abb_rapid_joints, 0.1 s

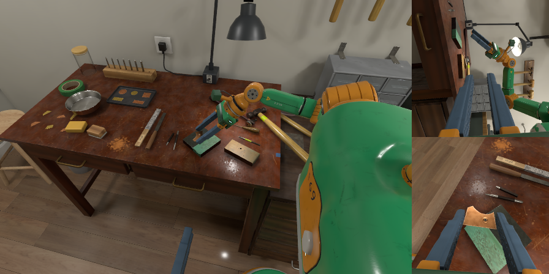R joints -22 44 27 102 -108 55 -33, 386 -348 92, 68 20 -70, 29 -96 0, 48. L joints 17 26 -35 66 -51 73 -21, 327 -8 116, 1 -100 -1, 0 -1 100, 20. Torso joints 795. Camera 234 168 644, 17 -67 -73, -97 -23 -2
T_ROB_R: MoveAbsJ [-22.2,44.4,27.1,102.2,-108.4,55.3,-32.9], vmax, fine, tool0;
T_ROB_R: g_MoveTo 48.2;
T_ROB_L: MoveAbsJ [17.2,26.0,-35.0,66.0,-50.5,72.6,-21.4], vmax, fine, tool0;
T_ROB_L: g_MoveTo 20.1;
Set_torso [795.4];

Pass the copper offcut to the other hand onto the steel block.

T_ROB_R: MoveAbsJ [-19.8,42.3,25.7,99.9,-117.1,52.3,-24.0], vmax, fine, tool0;
T_ROB_R: g_MoveTo 46.0;
T_ROB_L: MoveAbsJ [17.2,26.0,-35.0,65.9,-50.5,72.6,-21.4], vmax, fine, tool0;
